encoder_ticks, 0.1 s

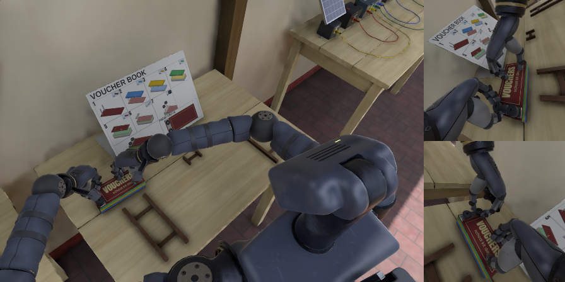R joints 82 -8 -94 71 -119 52 -133, 521 234 55, -4 8 -100, 73 69 3, 35, tips 13 23 123, 21 71 125, 4 74 124, -12 75 122, -27 77 109. L joints 74 76 -84 101 99 -45 -20, 521 342 62, 1 -5 -100, -78 62 -4, 20, tips 15 -27 125, 24 -61 126, 7 -63 125, -10 -40 66, -21 -39 60. Torso joints 618. Base. Camera -34 313 928, 52 -37 -77, -47 -88 10
2984,1963,979,2861,690,2644,532,35,13,23,123,21,71,125,4,74,124,-12,75,122,-27,77,109,2891,2918,1097,3199,3176,1542,1821,20,15,-27,125,24,-61,126,7,-63,125,-10,-40,66,-21,-39,60,618,0,0,2048

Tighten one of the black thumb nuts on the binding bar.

2961,1959,962,2844,672,2625,536,35,15,23,124,21,72,125,4,73,125,-12,75,122,-27,77,109,2882,2902,1111,3159,3244,1513,1707,1,17,-48,119,23,-53,123,6,-53,122,-10,-40,63,-21,-39,57,617,0,0,2048
